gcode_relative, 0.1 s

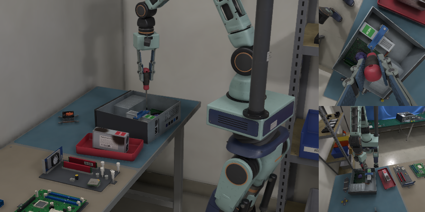R 487 30 257, 0 1 -100, 54 84 1, 29. Base. Camera -775 1574 945, 56 -73 -38, -79 -61 0

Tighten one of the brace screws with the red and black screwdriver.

G91 G1 X-0.3 Y-0.5 Z0.0 A0.1 B-0.3 C-11.3 S19.5
